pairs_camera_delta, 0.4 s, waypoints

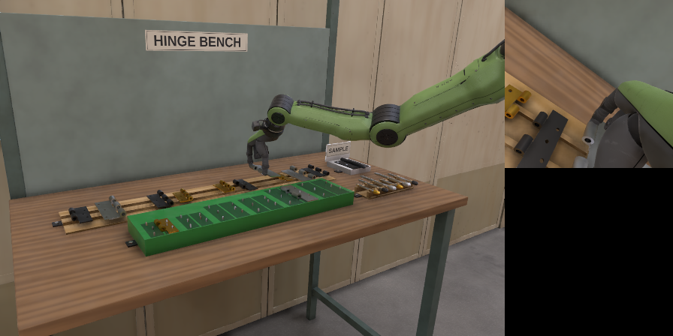R 17 -2 1247, 1 95 32, -49 -27 83, 44, tips 15 7 124, 16 87 126, 6 45 63, -10 42 56. Base. Camera 431, 2 -96 -29

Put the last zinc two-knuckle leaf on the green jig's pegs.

position x=+35 y=-16 z=-55 rotation rx=+2.1 ry=-0.1 rz=-2.4 grip=-16 thumb thumb_x=+3 thumb_y=+38 thumb_z=-7 index index_x=+2 index_y=-36 index_z=-7 middle middle_x=+0 middle_y=+0 middle_z=+0 ring ring_x=+0 ring_y=+0 ring_z=+0 | base forward=+0 left=+0 turn_left=+0.0
